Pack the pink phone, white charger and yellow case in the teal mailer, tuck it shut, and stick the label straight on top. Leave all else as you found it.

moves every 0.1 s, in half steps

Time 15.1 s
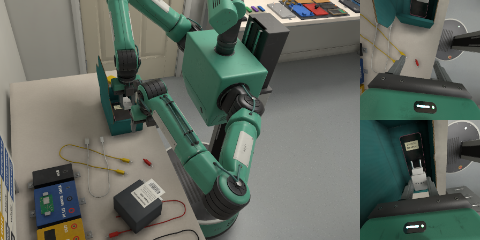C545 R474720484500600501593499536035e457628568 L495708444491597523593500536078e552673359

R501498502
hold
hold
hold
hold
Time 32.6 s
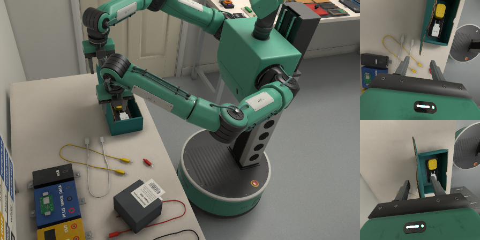C545 R447693501499600500593501536056e493647583 L467693449491597522593501536056e559667418

R513498509490502530460e503466557
R518496512485500535462
R517496510485498535500
R516500506487500535500
R514500505487500535497
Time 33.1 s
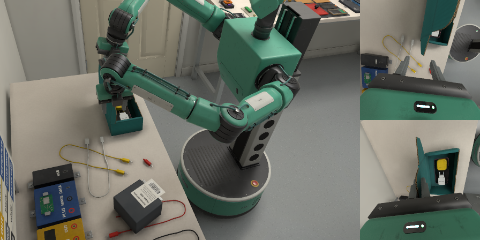C545 R451693503467594487587535534002e495637599 L467693449491597522593501536056e559666418

R516500504487500535500
R514500506485500537506
R514500506485500537500
R514502506487500535500e517476516
R514502505487500535497
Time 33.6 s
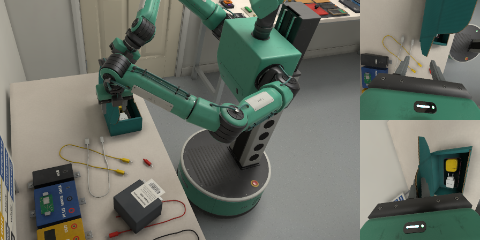C545 R454694504439576476571565527008e500630608 L467693449491597522593501536056e559667418

R512502505487500537500
R512502507487502537500
R512502505487500535505
R507500504493500521500
R502498501498500507500
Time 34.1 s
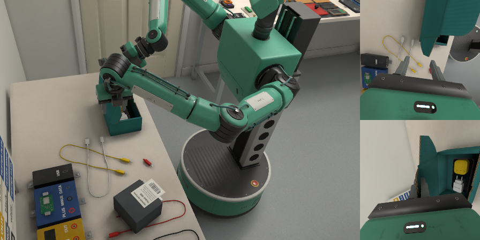C545 R457695505423556470552583520006e501628609 L467693449491597522593501536056e559667418

hold
R502498501
hold
R501498502500500500540 L503498503
R494498502505500488540 L505510517498500507500
R488496501512500474540 L509524533495498514500
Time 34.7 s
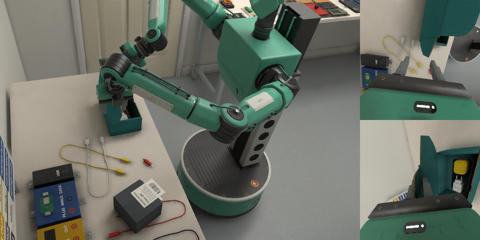C545 R456695505424557470553582521016e501628609 L467693450490597522593501536056e559667417

R484494502514500467529 L505536534494498514500
R486496502513498465500 L499542525495500512500
R486498504513498463500 L493546519498500509500
R485496506513498463500 L491542513499500504500
R481494514513500465500 L495526505
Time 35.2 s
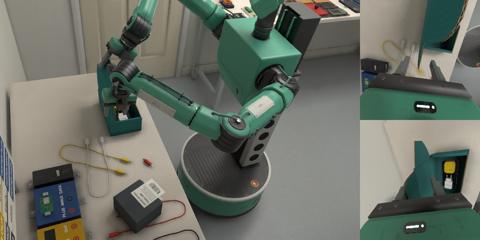C545 R451694506449583479577555531056e499632608 L466706456479596518592513537056e561673414

R477494523513500465500 L501508504
R472494541512500468500
R467496563508498469500
R469502569496496470500
R473512561486494471500
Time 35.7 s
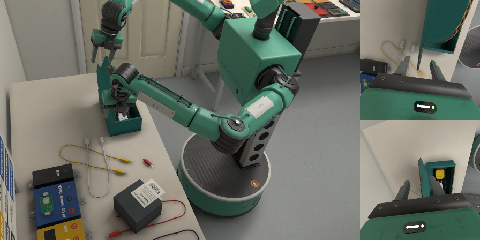C545 R443694517477596485589527536056e494640612 L466707456479596518592513537056e561674414

R479524545484494471500
R486536525484496473500
R495548504488496480500e482542503
R499556490493498491500
R503538489
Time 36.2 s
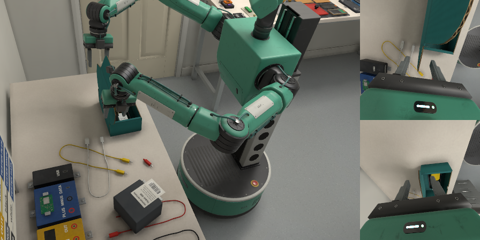C545 R439703523497596473592513537056e489651619 L466707457480596518592513537056e561674414

R503516495500500500500
R502500499
hold
R502498501500502500460 L502498501500498500460
R507498502499512498460 L505498503502488499460
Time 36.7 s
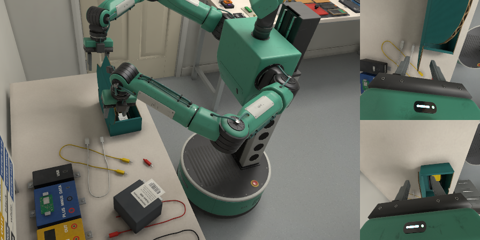C545 R439707522497596473592513536056e489652618 L466707457480596518592513537048e561674414

R511498503499526496460 L509498504504474499460e505494496
R513498503497534497465 L512498505504466499473
R515498502497536497500 L512498507504464499500
R515500502497536497500 L510500508504464499500
R515500500497536497500 L510500508504464499500
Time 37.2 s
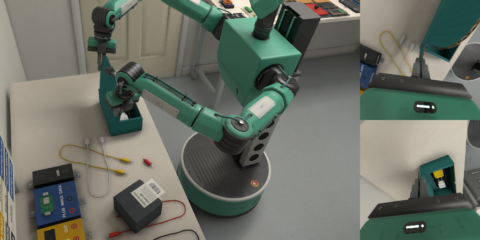C545 R442707522493596472599510508002e490650621 L468707458475596515577510563002e564673412

R516500498497536497500 L509498510504464499500
R516500498499536496500e509480493 L509498510503464497500
R515500496499536498500 L509498512503464497500e495490505
R515500496499536498500 L508498512503464497500e497488505
R515500494499534498500 L506498513503464497500
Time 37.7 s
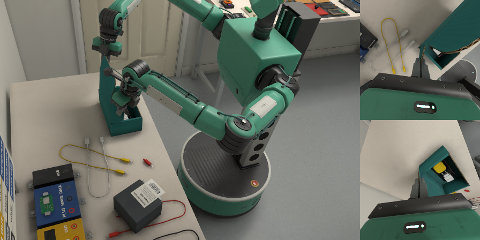C545 R446707522487595473596506473002e493644621 L470707461472595510552507585002e565671411

R515500494499534498500 L506498513503464497500
R514500492499536498500 L506496515501464498500
R514500492501536498500 L506496515501466498500
R514500490501534498500 L504498515503466497500
R512500491501534498500 L503496518503464497500
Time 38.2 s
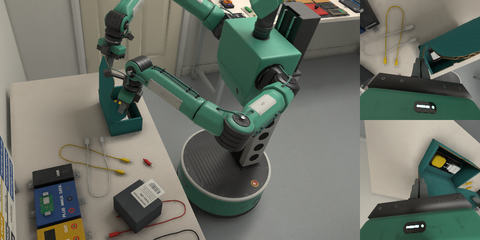C545 R449707520481596477582503443002e495639618 L471707464471596503520503598002e564669413

R512500491501534498500 L503496518501464498500e484488517
R512500491501534498500 L501496518501466498500e484482519
R511500489502536499500 L501496518501466498500e482488519
R511500489502536499500 L501498518502466499500e481492520
R511500489500534500500 L501498518500466500500
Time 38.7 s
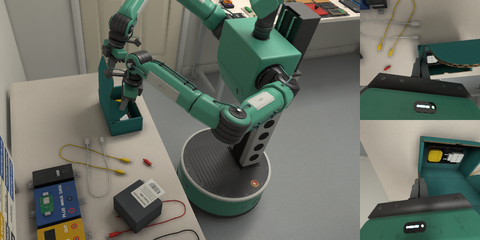C545 R451707517476596484558500418002e498634611 L471707467472596495485501599002e561665417

R513502488499534502500 L501498518499466502500
R516504489496530509500 L503502518498470509500
R519508493494526516500e507488488 L507506519496474516500
R520512499492518523500e501498504 L513510517492482523500
R521516502490510530500e497502513 L516514514490492530500
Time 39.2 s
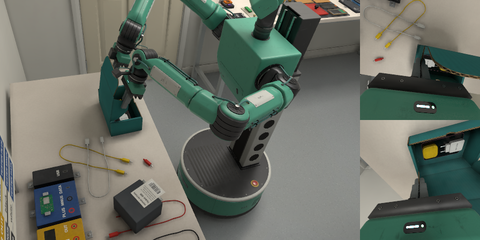C545 R455709515462591485533499406002e501629609 L472709471463591484459499591002e560664418

R520518505489504534500e496506516 L520518511486498533500
R520520505489500534500e491514513 L520520511486500533500
R518522505491498534500e486524510 L519522509486502533500
R516522506491498534500e479534506 L517524508486502533500
R514522505491500534500e479534498 L515524508486502533500
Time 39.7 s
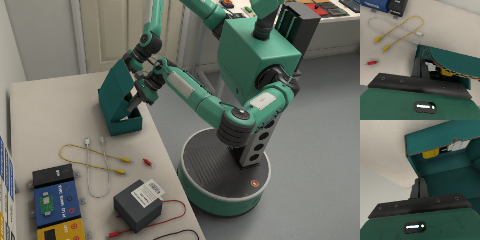C545 R459714517438575476532497405002e498633614 L476714473439575474458497591002e564666413

R513524503489500534500e480530487 L512526507486502533500
R511524501489500534500e480532479 L512528507484502533500
R511524501491500534500e478536473 L512528505486500531500
R508516500494500522500e484526480 L508520506491500521500
L504510505496502507500
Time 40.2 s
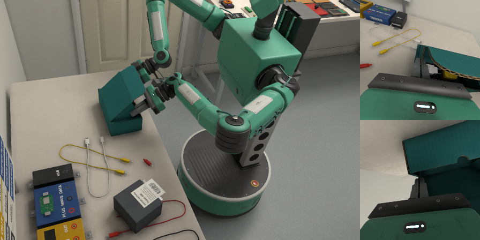C545 R462722518419549469533495406002e493642611 L479720474419548466459495591002e563673413

hold
hold
R502498499502498501512
hold
hold
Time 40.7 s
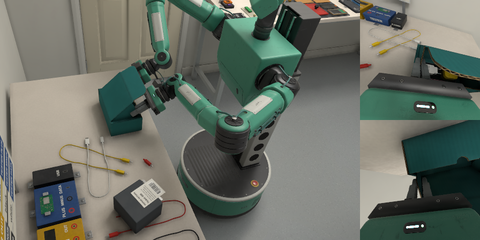C545 R462722518418548468534495406014e493642611 L479721474419548466459496591002e563673413

R502498499502500499500
R502496499
R519486507
R540474516e511480509
R548466524493504491500e515476525
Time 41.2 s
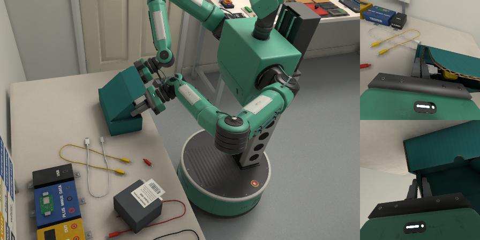C545 R466719519418549469534496406014e494639612 L479721475419548467460495591002e563673413

R539464529489510482500
R511466534485516475500
R483472536482518474500
R465476532482518474500
R458478528484520473500e510506551
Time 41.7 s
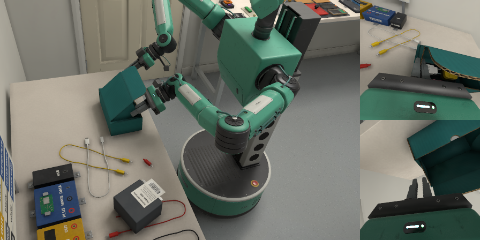C545 R468711527425560471520479404014e498638627 L479721475419548467460495591002e563673413

R456478514484520473500e508502529
R454476500484520473500
R459476486487522475500
R463480473487524475500
R470488460487524475500
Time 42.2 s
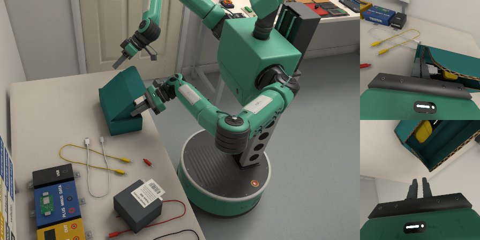C545 R455705526438575476490463408014e498638629 L479721475419548467460495591002e563673413

R477496453487524477500
R480502450490524478500e483508436
R484508448491524475500e484510434
R488510447489526476500
R490512447492528477500
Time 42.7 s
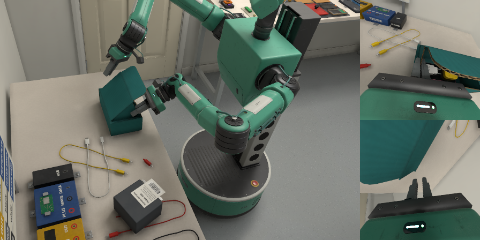C545 R449706512452586481460460418014e493641613 L479721475419548467460496591002e563673413

R490514449492528479500
R492516448492526479500
R493520450494528477500
R493520450496528478500
R493520450497528480500
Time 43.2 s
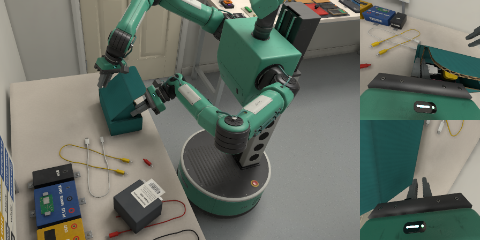C545 R447711499466593486435466432014e491648595 L479721475419548467460496591002e563673413

R493524450497530480500
R492530455499530480500
R493534458499530480500
R493544469500526484500
R493556481501522487500
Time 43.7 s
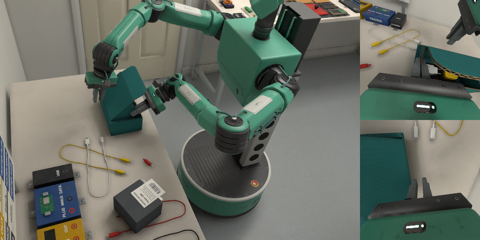C545 R444721486483598493412481456014e491659576 L479721475419548467460496592002e563673413

R493562491500514492500
R493560498
R501548502
R505534505
R508518506
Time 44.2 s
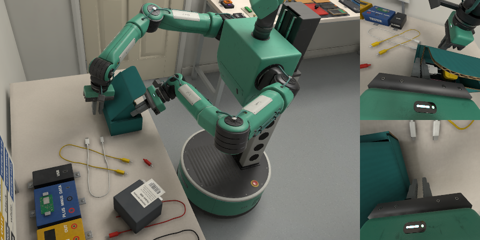C545 R443735484486599494409485462014e490667572 L479721475419548467460496592002e563673413

hold
hold
hold
L502502499499500498538
hold
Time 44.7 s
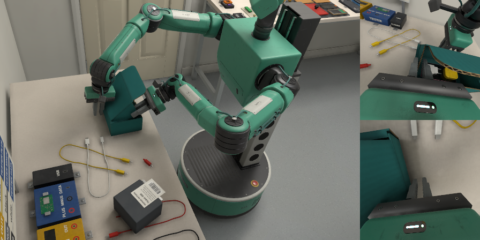C545 R444736485486599494409485462014e490667573 L479721475419548467460496592012e563673413

hold
hold
L507492504
L524482512
L543472521499500498500
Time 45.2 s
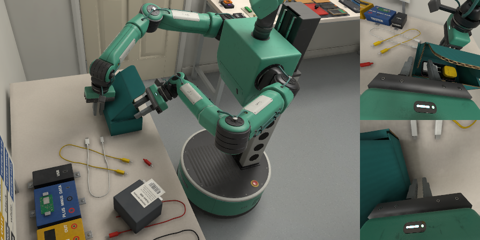C545 R444736484486599494409485462014e490667573 L482719476419549467460496592040e563673413

L556462530501500496500e501476504
L554454539502500493500e495466512
L539448552505500486500e483458528
L523446562505500480500
L512440567506502478500
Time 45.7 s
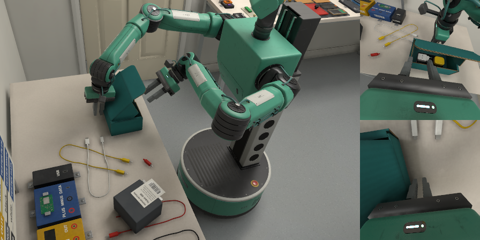C545 R444736484486599494409485462014e490667573 L493706489425559469460498592040e561663418

L504438567506502478500
L490440561506502478500
L477444552507502479500e475466544
L469454538505502482500
L471466524503500489500
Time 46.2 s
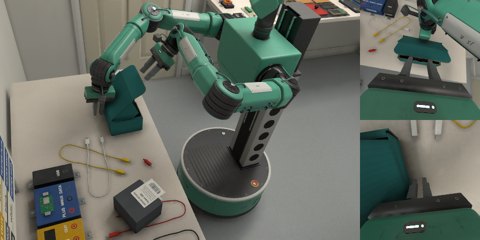C545 R444736485486599494409485462014e490667573 L488692502438574474461500592040e553653429

L487484512501500496500
hold
L502498499
hold
L500502500
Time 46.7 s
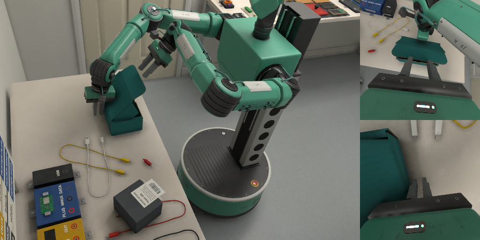C545 R444736485486599494409485462014e490667573 L486691503438574474461500592040e552652431

L498512499500502500500
L494520500
L491520498500502500500
L493518498
L502516499501500502500
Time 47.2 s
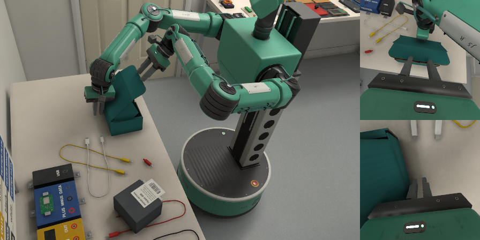C545 R444736485486599494409485462014e490667573 L485695503438575475463500593040e551655431

L504520501499500504500
L504526501498500507500
L504530501496500507500
L502534499496500507500
L499536498496500507500e494516502
